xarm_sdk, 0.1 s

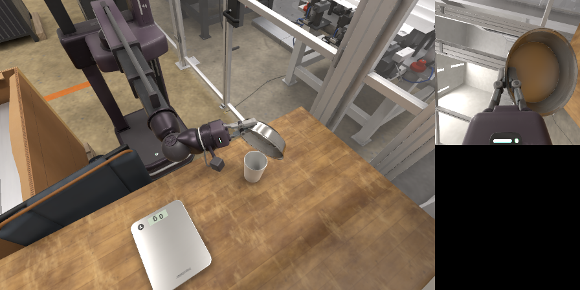R 891 130 1145, 36 90 24, 30 13 -95, 3. Camera 1154 -122 1559, -50 30 -81, 52 85 -1
arm.set_servo_cartesian([891.2, 129.7, 1144.8, -75.8, -12.7, -25.1])
arm.set_gripper_position(33)

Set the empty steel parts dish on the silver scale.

arm.set_servo_cartesian([893.8, 113.1, 1125.6, -81.1, -17.6, -26.3])
arm.set_gripper_position(0)
